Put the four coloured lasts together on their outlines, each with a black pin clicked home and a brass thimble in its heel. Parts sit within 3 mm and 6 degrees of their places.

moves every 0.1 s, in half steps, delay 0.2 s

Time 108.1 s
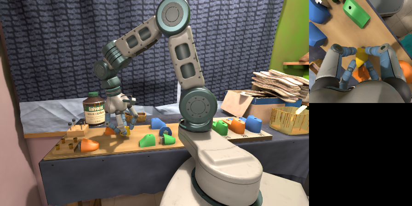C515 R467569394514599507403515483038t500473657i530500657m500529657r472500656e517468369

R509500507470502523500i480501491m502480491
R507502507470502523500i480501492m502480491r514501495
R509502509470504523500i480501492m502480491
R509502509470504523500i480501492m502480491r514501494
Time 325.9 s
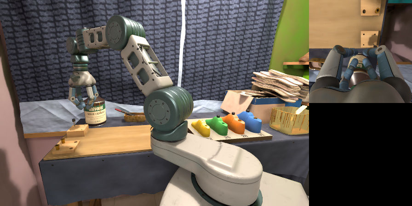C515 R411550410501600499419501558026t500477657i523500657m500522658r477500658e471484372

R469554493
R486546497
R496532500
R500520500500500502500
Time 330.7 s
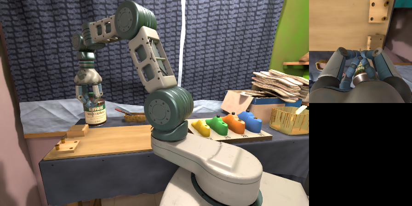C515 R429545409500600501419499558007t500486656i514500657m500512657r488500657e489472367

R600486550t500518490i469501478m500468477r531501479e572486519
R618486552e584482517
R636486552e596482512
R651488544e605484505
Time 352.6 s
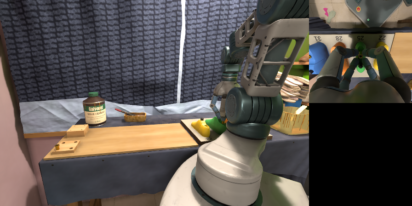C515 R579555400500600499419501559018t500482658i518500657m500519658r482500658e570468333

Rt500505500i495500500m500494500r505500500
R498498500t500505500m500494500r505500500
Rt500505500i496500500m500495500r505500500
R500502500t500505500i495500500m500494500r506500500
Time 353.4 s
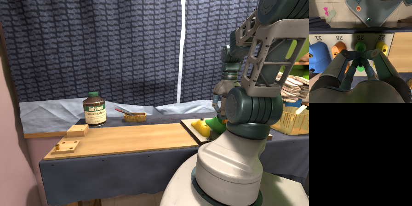C515 R579555400501600500419501559003t500490659i512500659m500511659r489500659e570468332

R500518498t500508496i490500494m500489494r512500494
R500520498t500508496
R500520500m500489494
R500520500t500509495i489500494m500488493r513500493
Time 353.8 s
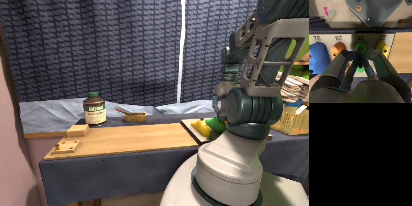C515 R579558400501600500419501559002t500490659i511500658m500510659r489500659e570468333

R500520498i488500494m500487493r514500493
R500520498t500510495i487500493m500485492r515500492
R500520500t500511494i486500492m500484491r516500491
R500518500t500512494i485500491m500483491r517500490e509496509
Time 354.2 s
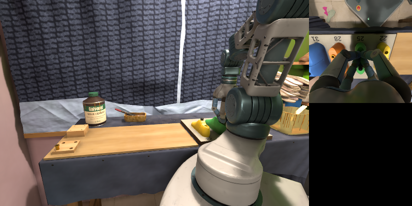C515 R579560400501600500419501559001t500490658i511500658m500510658r489500659e570468334

R500516498i484500491m500482490r518500490e511496509
Rt500513493i483500490m500481489r519500489
Rt500514492i481500489m500480488r520500488
Rm500479488r521500488
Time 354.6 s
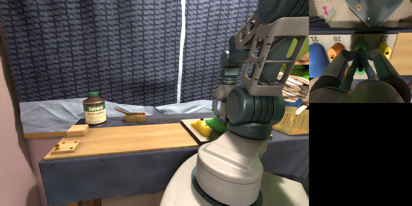C515 R579560400501600500419500559000t500491658i511500658m500510658r490500658e571467335

Ri481500488r521500487
R500512498t500513493i482500489m500481489r520500488
R500502498t500504496i492500494m500491493r509500493
R492484501t500492499i505500499m500506498r495500498
R479458506t500487500i512500500m500513499r488500499
R457442513m500512500
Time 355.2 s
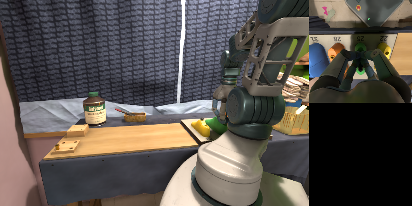C515 R578558401501600500419501559006t500487657i513500657m500512657r487500657e571468334

R434446519
R414462523
R400478525
R394492523
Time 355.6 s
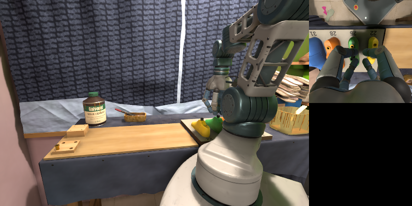C515 R563548405501600500419501559026t500478658i522500658m500522657r478500657e570469334

R391498519
R391500515
R391500512
R390500510
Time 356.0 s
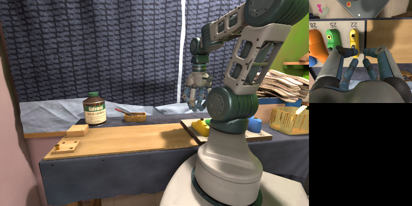C515 R543547408501600500419501559026t500478658i523500658m500523657r478500657e566468342

R390500506
R390500502e463492546
R389500500
R391500495500498504500
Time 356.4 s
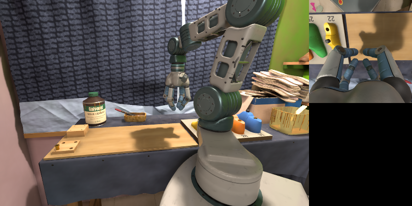C515 R520547409501600499419501559026t500478658i523500658m500523657r478500657e558467351

R388502490
R392500485
R392500483
R393500479
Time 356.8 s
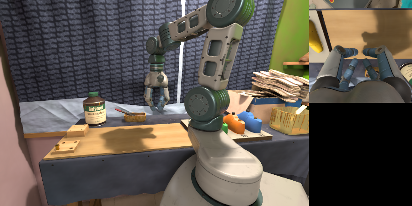C515 R494547407500600500419500559026t500478658i523500658m500523657r478500657e547465359

R393500473
R394500469
R396500467
R398500463
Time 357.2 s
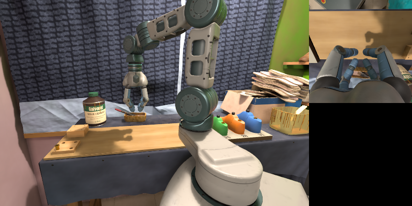C515 R474548402500600500419500559026t500478658i523500658m500523657r478500657e532465364

R397500459
R399500454
R400500452
R404502448
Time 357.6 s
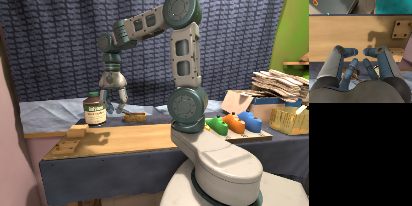C515 R452547394500600500419500559026t500478658i523500658m500523657r478500657e516466365

R406506444
R407512441
R412524443498498502500
R418538442
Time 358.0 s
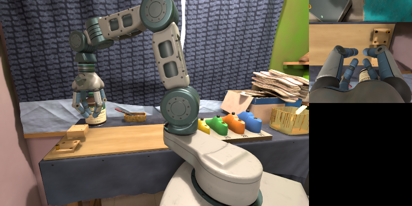C515 R432549382500600500419500559026t500478658i523500658m500523657r478500657e500468363

R424554446e428526487
R434566449e434530489
R449570459
R465566470
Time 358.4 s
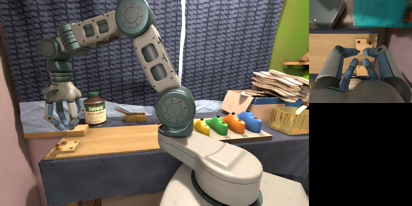C515 R416559370500600499418501558026t500478658i523500658m500523657r478500657e484474360

R478554484
R491542493
R498528498
R500516500
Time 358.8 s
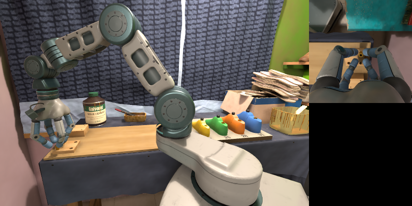C515 R411572366500600499419501558026t500478658i523500658m500523657r478500657e477478358

hold
hold
hold
R500502500502500500500
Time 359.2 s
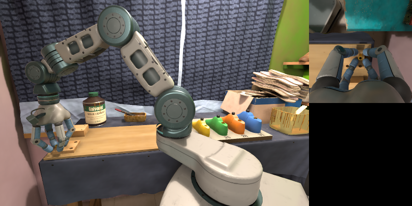C515 R411573366499600499419500558026t500478658i523500658m500523657r478500657e476478359

R500502500504500498500t500506500i495500500m500496500r505500500
hold
R500500500t500506500i495500500m500496500
Rt500506500i495500500m500496500r505500500
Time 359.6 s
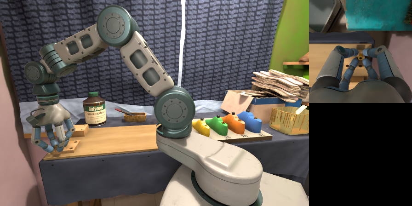C515 R410573366500600500418500558018t500483658i519500658m500520657r481500657e476478358

Rt500506500i495500500m500496500r505500500
Rt500506500i495500500m500496500r505500500
Rt500501499i499500499m500501500r502500500
Rt500505497i493500496m500493496r507500496
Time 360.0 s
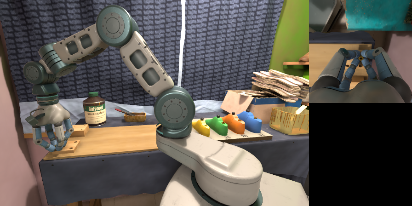C515 R411573366500600500418500558011t500487658i515500658m500518658r485500658e476478358

Rt500509494i486500492m500486492r513500492
Rt500512493i481500489m500481489r518500489
R500500500i482500490m500482490
Ri485500491m500484492r515500492
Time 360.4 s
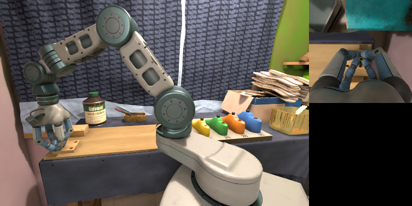C515 R411573366500600500418500558006t500490656i512500656m500515656r488500656e476478358

Rt500508496
Rm500483491
hold
hold
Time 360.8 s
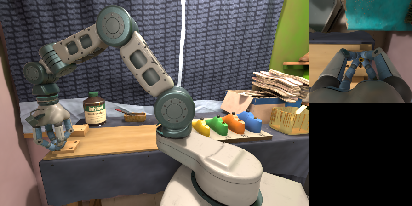C515 R411573366500600500419500558006t500491656i512500656m500515656r488500656e476478358

R502488502
R506472503
R523448512
R542430520
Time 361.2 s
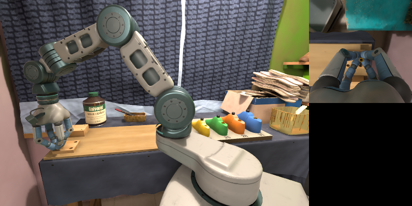C515 R411571366500600500418500558006t500491656i512500656m500515656r488500656e477478358

R563426530
R580436536
R595454540
R603468541
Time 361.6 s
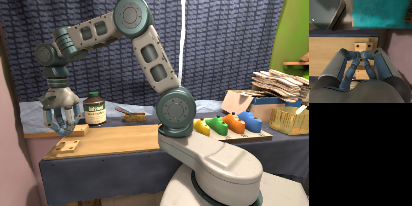C515 R423557372500600501418500558006t500491656i512500656m500515656r488500656e491471360

R607484541i485501492r515501492
R607494541i485501492r515501492
R608498537i485501492r515501492
R608500535i485501492r515501492
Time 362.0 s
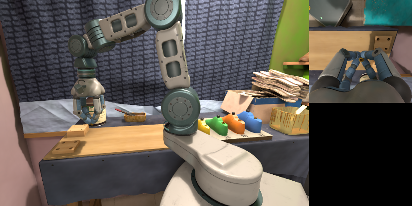C515 R445553381500600501418499558006t500491656i512500656m500515656r488500656e512466362

R610500533t500508496i485501491r515501491e595496502
R610500531i485502491r515502491
R612500528i485502491r515502491
R611500525i485502491r515502491
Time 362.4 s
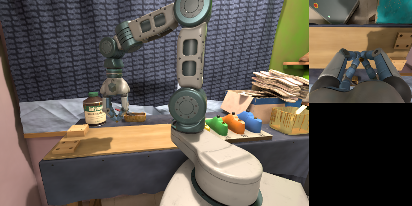C515 R471552388500600501418499558006t500491656i512500656m500515656r488500656e532465361

R611500523i485502491r515502491
R613500520i485502491r515502491
R613500518i485502491r515502491
R612498516500500500500i485502491r515502491
